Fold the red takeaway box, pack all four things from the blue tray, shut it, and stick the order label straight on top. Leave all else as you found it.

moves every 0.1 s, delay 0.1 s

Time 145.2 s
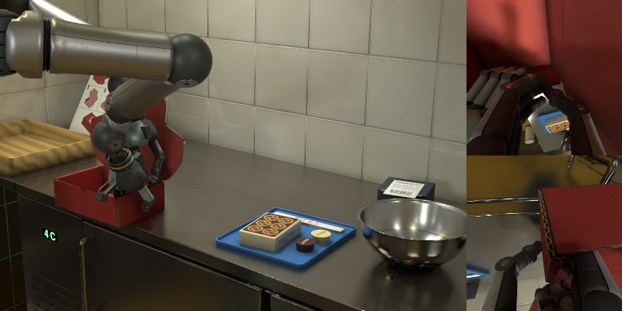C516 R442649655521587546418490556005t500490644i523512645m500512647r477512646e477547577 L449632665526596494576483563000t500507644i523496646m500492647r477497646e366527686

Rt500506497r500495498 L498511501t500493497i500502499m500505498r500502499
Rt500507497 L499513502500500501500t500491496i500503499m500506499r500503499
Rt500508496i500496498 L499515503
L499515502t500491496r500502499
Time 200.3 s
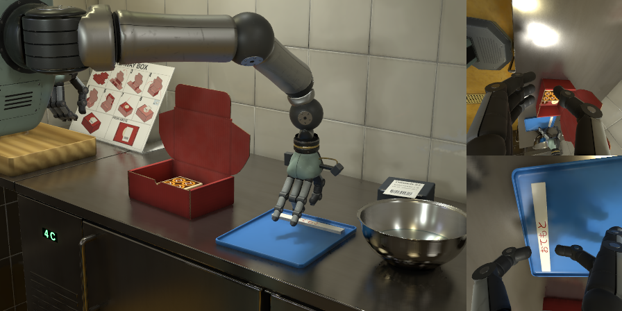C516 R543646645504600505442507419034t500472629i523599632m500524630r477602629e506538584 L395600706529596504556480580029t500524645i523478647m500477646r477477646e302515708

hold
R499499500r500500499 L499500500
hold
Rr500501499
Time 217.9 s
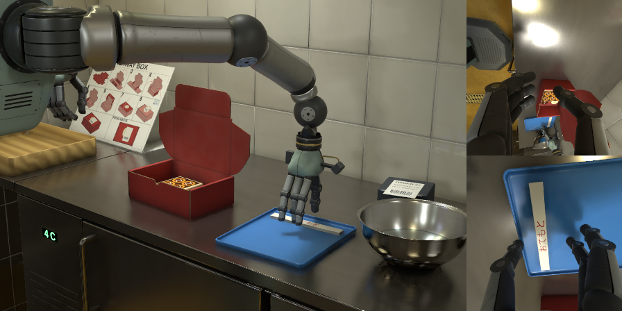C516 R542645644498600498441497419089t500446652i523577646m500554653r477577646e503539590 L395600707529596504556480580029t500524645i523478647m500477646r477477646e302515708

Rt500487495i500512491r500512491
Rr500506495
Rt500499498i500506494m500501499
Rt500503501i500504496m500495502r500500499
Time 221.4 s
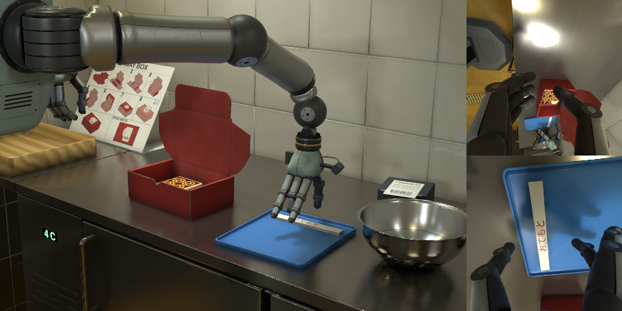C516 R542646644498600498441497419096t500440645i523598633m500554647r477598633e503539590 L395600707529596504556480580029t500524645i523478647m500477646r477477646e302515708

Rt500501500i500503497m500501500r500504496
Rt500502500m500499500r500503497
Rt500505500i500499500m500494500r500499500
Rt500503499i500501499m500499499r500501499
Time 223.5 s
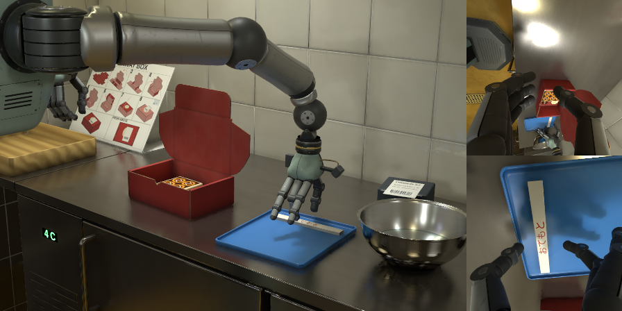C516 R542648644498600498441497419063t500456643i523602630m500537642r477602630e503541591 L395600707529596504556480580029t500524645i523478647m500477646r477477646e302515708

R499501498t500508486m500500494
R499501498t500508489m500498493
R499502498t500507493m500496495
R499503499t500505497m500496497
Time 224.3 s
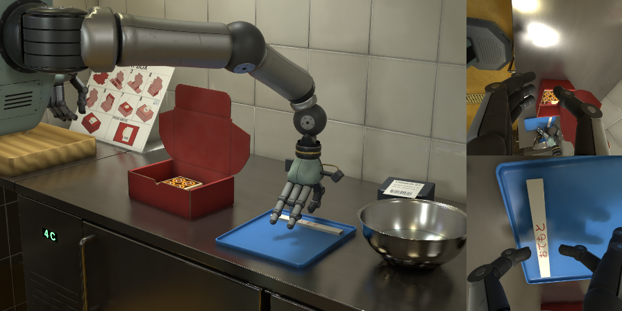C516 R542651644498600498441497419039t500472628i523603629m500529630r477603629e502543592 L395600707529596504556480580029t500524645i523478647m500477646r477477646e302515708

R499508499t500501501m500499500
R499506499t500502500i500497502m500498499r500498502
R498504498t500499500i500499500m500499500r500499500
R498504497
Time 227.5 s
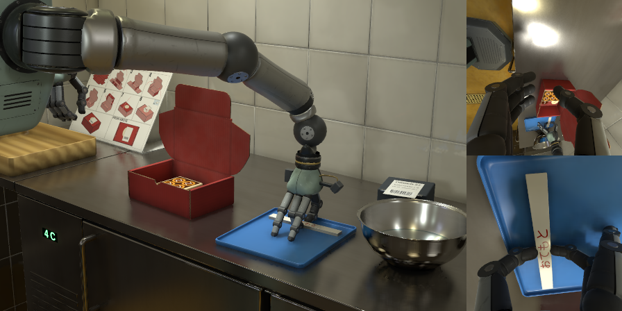C516 R541657643497600496442495419017t500481628i523594636m500516631r477592637e499548596 L394600706529596504556480580029t500524645i523478647m500477646r477477646e302515708

R500499499
R500495499
R500492499
R500490499r500494503
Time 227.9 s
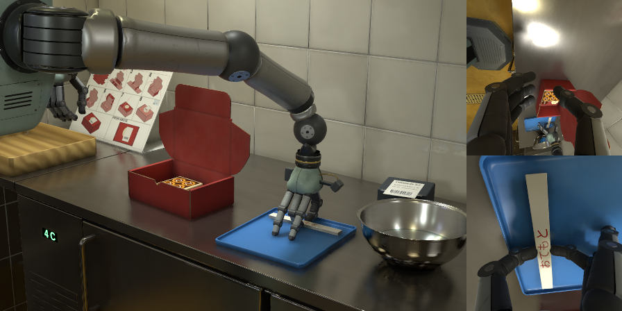C516 R541656643497600496442495419017t500481629i523592638m500516631r477588639e500547595 L395600707529596504556480580029t500524645i523478647m500477646r477477646e302515708

R499490499r500495503
R499489499
R499490498
R499492498
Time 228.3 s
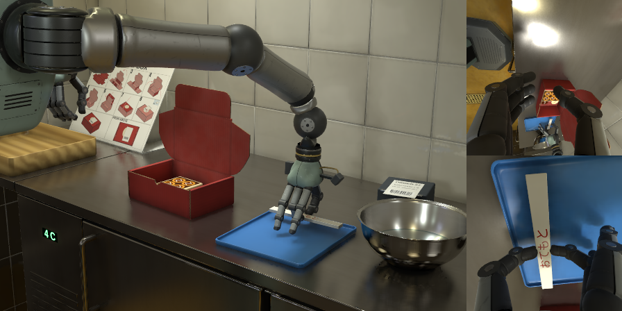C516 R541651643497600497442496419017t500481629i523592638m500516631r477583642e501544593 L394600706529596504556480580029t500524645i523478647m500477646r477477646e302515708

R499494499
hold
hold
hold
R496490497501500499500
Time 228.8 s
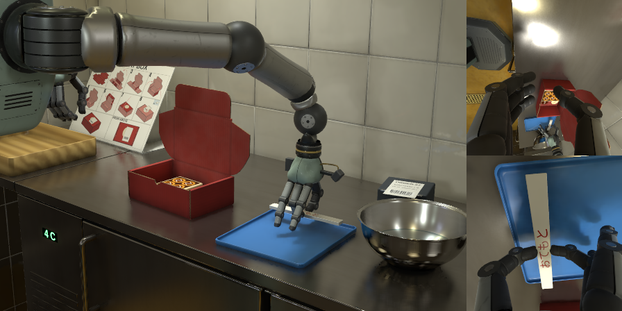C516 R542650643497600497442496419017t500481629i523592638m500516631r477582643e502543592 L395600707529596504556480580029t500524645i523478647m500477646r477477646e302515708

R493480495
R492476494500501500500
R488478496
R483478498500501500500
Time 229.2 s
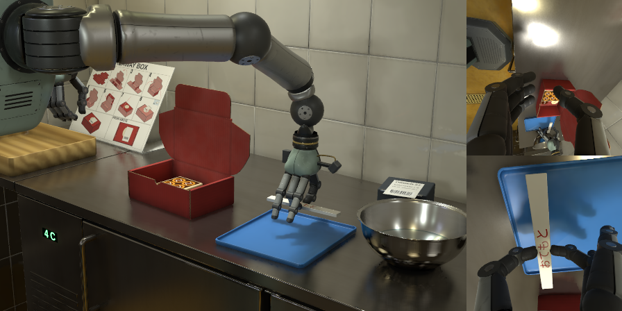C516 R539643642498600497441497419017t500481629i523592638m500516631r477582643e505537587 L395600706529596504557480580029t500524645i523478647m500477646r477477646e302515708

R477477499500502500500
R470477502
R465478505499501500500
R462482508499502500500
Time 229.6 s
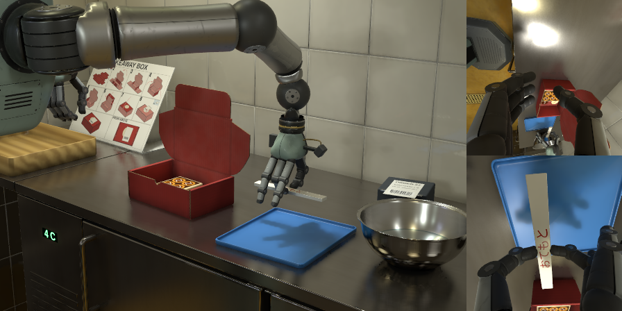C516 R530634643498600498439497421017t500481629i523592638m500516631r477582643e507531580 L395600706529596504556480580029t500524645i523478647m500477646r477477646e302515708

R463487512
R463491515499502501500
R463493518499502501500e493495519
R461495519499502501500e490488523
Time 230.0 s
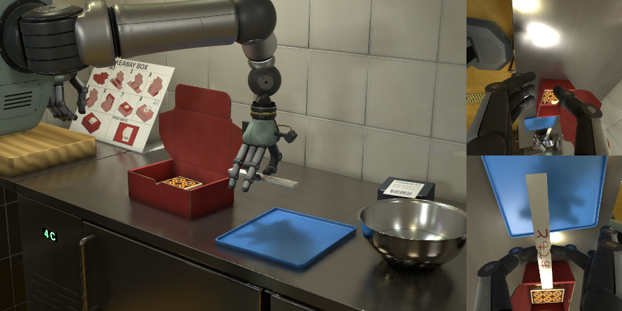C516 R514628648498600497437496422017t500481629i523592638m500516631r477582643e506528582 L394600706529596504556480580029t500524645i523478647m500477646r477477646e302515708

R459495521499502501500e488489526
R458495521499502501500
R458496521499502501500
R459498521500502501500e485497527
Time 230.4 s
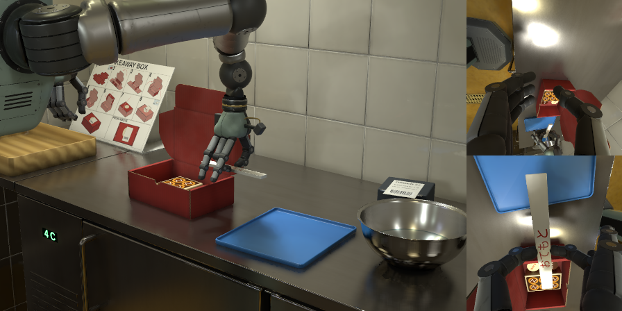C516 R496626657497600495435494424017t500481629i523592638m500516631r477582643e502524592 L394600707529596504556480580029t500524645i523478647m500477646r477477646e302515708

R461498522500502501500e482494529
R462499524499501502500e478499533
R464501527498501503500m500494496
R465503530498500503500
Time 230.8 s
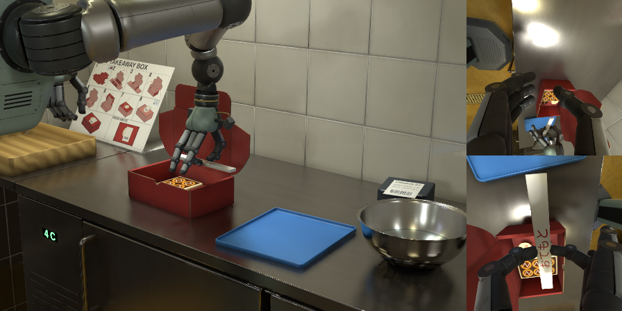C516 R479625667495600494433492426017t500481629i523592638m500516631r477582643e494523604 L394600707529596504556480580029t500524645i523478647m500477646r477477646e302515708

R469505531498500502500
R474507528498500502500
R478507524498500502500
R484509516
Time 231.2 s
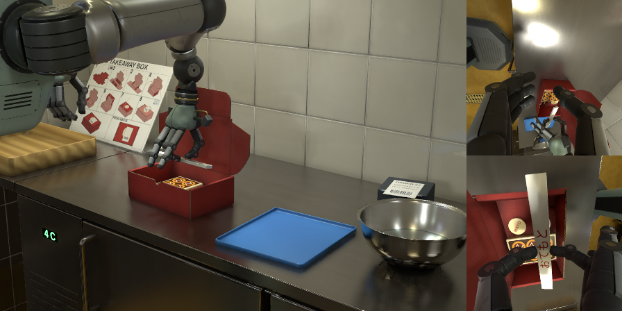C516 R465628680491599490433487427017t500481629i523592638m500515630r477582643e481527619 L394600707529596504556480580029t500524645i523478647m500477646r477477646e302515708

R488511510499500501500
R494508505m500495498
hold
hold
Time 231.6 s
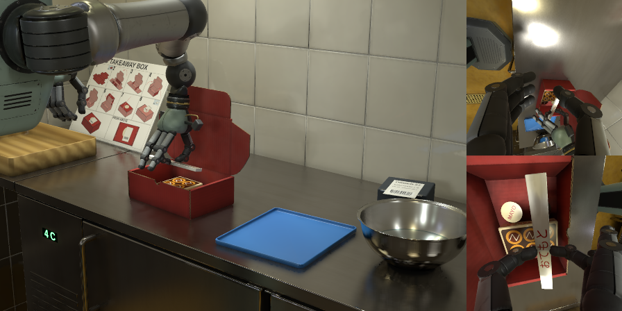C516 R459632686489599488433484427017t500481629i523592638m500515630r477582643e473531626 L394600707529596504556480580029t500524645i523478647m500477646r477477646e302515708

hold
hold
hold
R501499498
hold
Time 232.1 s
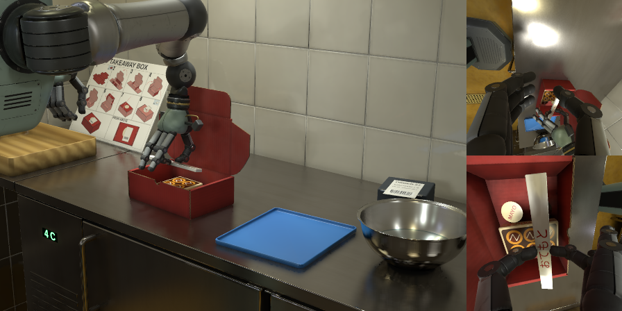C516 R459632686490599488433484427017t500481629i523592638m500515630r477582643e473531626 L394600707529596504556480580029t500524645i523478647m500477646r477477646e302515708

hold
hold
R501508498499500501500
R502517498
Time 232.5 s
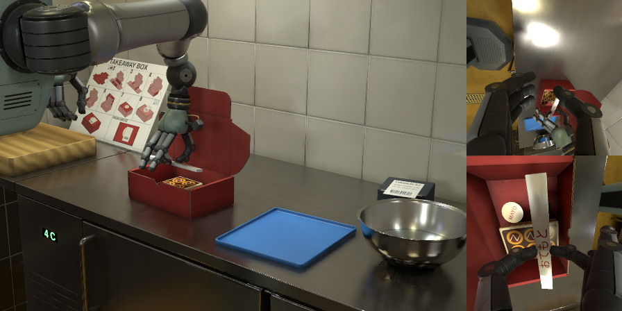C516 R460632686490599488433484427017t500481629i523592638m500515630r477582643e473531625 L394600707529596504556480580029t500524645i523478647m500477646r477477646e302515708

R501519498499500502500
R501517498499500502500
R501515498
R500513498
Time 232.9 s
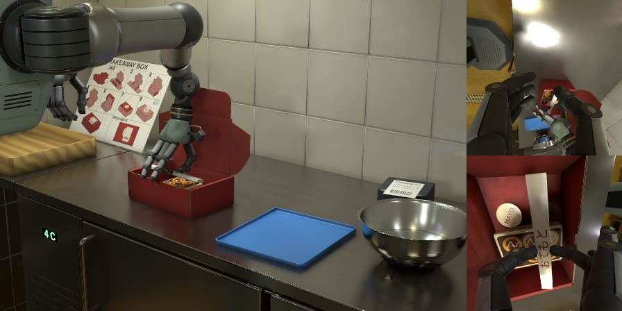C516 R460640686487598486434481428017t500481629i523592638m500515630r477582643e470537627 L394600707529596504556480580029t500524645i523478647m500477646r477477646e302515708

R500511498m500496499
R499510497
R499508498
R500506498
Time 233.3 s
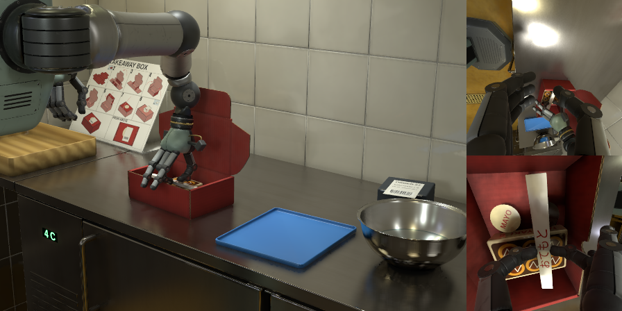C516 R460645686487598486434481428017t500481629i523592638m500516630r477582643e469541628 L394600707529596504556480580029t500524645i523478647m500477646r477477646e302515708

R500505498
R500504498
hold
hold
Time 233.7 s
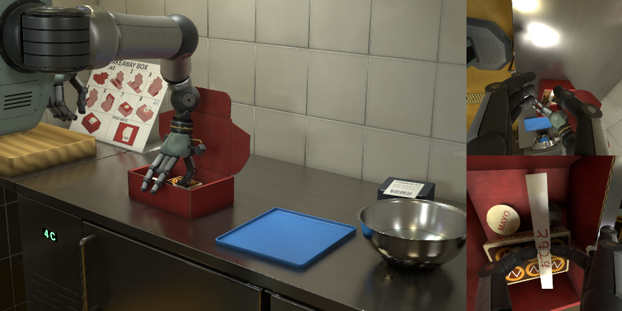C516 R460648686487598486434481427017t500481628i523592638m500516630r477583642e468543628 L394600707529596504556480580029t500524645i523478647m500477646r477477646e302515708

hold
hold
R499501497
L501499498
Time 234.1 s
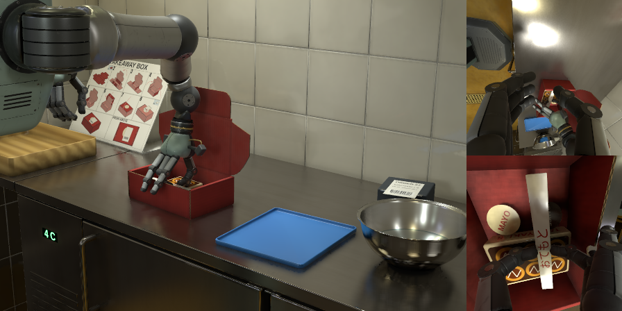C516 R460648686487598486434481427017t500481628i523592638m500516631r477584642e468543628 L394600707529596504556480580029t500524645i523478647m500477646r477477646e302515708

hold
hold
hold
Rt500501500m500497499
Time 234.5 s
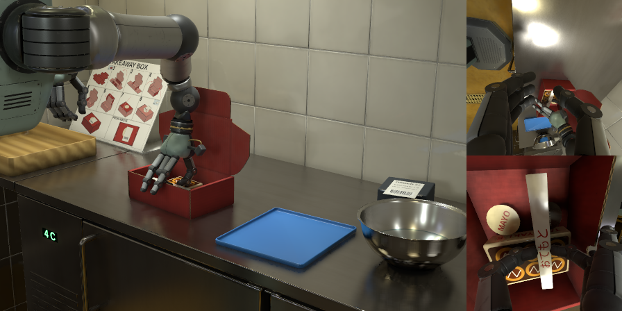C516 R460648686487598486434481427017t500481628i523592638m500516631r477584642e468543628 L395600706529596504556480580029t500524645i523478647m500477646r477477646e302515708

Rt500500501m500499500r500500501
Rt500499500m500501500r500500501
Rr500499500
Rt500498500m500501499r500501499
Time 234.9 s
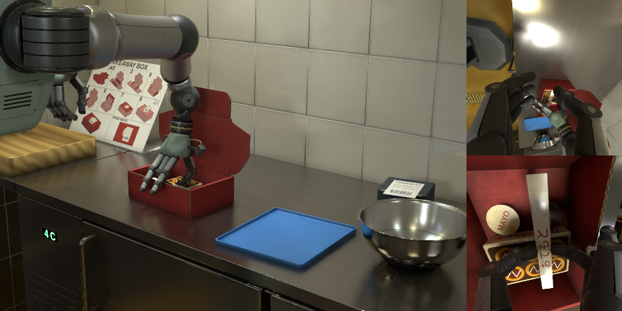C516 R460648686487598486434481427019t500481628i523592638m500518631r477586642e468543628 L395600706529596504556480580029t500524645i523478647m500477646r477477646e302515708

R500501498t500498500m500501499r500501499
Rt500493501i500501499m500505499r500500499
Rt500491502i500506496m500507499r500508495
Rt500490503i500508494m500505500r500512492
